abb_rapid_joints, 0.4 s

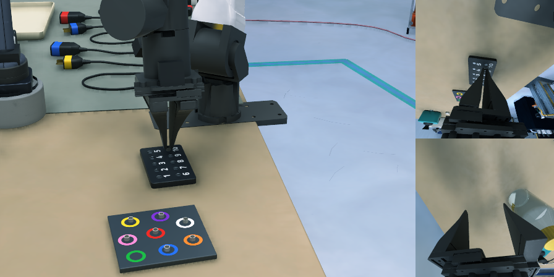R joints 1 24 75 80 91 -1, 398 -295 118, 0 -1 -100, -4 100 -1, 75. L joints 38 -27 146 51 98 35, 181 206 26, 23 0 -97, 3 100 1, 5. Camera 977 87 426, -88 19 -44, 21 98 0
T_ROB_R: MoveAbsJ [1.2,24.5,75.4,80.0,90.6,-1.0], vmax, fine, tool0;
T_ROB_R: g_MoveTo 75.0;
T_ROB_L: MoveAbsJ [37.5,-26.8,145.7,50.7,98.0,34.9], vmax, fine, tool0;
T_ROB_L: g_MoveTo 5.0;

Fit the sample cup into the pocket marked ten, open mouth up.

T_ROB_L: MoveAbsJ [38.3,-27.9,146.0,50.5,98.9,35.8], vmax, fine, tool0;
T_ROB_L: g_MoveTo 3.4;
